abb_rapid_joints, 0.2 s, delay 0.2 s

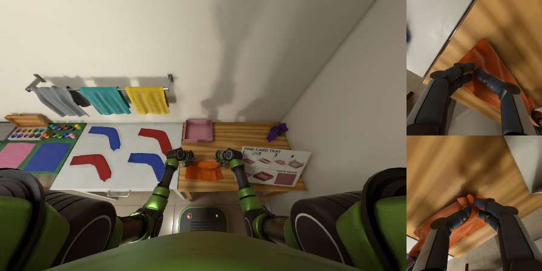R joints -8 -5 86 32 -54 125, 464 -122 80, 0 0 -100, -64 -76 0, 0, tips 0 -5 142, 12 7 144, -12 6 145. L joints -10 -4 85 33 -55 123, 464 104 82, 0 0 -100, 59 -81 0, 0, tips 0 9 143, 12 -7 144, -12 -9 145. Torso joints 807. Base. Head 0 57. Camera 102 0 1020, 54 0 -84, 0 -100 0
T_ROB_R: MoveAbsJ [-7.7,-4.6,86.0,31.9,-54.3,125.2], vmax, fine, tool0;
T_ROB_R: g_MoveTo 0.0;
T_ROB_R: Set_thumb [0.0,-5.2,142.2];
T_ROB_R: Set_index [11.5,6.8,144.4];
T_ROB_R: Set_middle [-11.5,6.0,144.8];
T_ROB_L: MoveAbsJ [-10.0,-3.7,85.4,32.9,-55.3,123.2], vmax, fine, tool0;
T_ROB_L: g_MoveTo 0.0;
T_ROB_L: Set_thumb [0.0,8.5,142.6];
T_ROB_L: Set_index [11.5,-7.1,144.4];
T_ROB_L: Set_middle [-11.5,-8.5,144.6];
Set_torso [807.5];
Set_base [0.0,0.0,0.0];
Set_head [0.0,57.4];

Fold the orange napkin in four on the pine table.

T_ROB_R: MoveAbsJ [-6.5,-8.4,85.8,34.2,-51.6,121.3], vmax, fine, tool0;
T_ROB_R: Set_thumb [0.0,8.0,135.3];
T_ROB_R: Set_index [11.5,-4.0,139.5];
T_ROB_R: Set_middle [-11.5,-3.8,139.4];
T_ROB_L: MoveAbsJ [-12.6,-7.3,85.0,33.2,-50.7,123.3], vmax, fine, tool0;
T_ROB_L: Set_thumb [0.0,-6.0,135.4];
T_ROB_L: Set_index [11.5,3.5,139.5];
T_ROB_L: Set_middle [-11.5,2.9,139.4];
Set_base [-0.1,0.0,0.0];
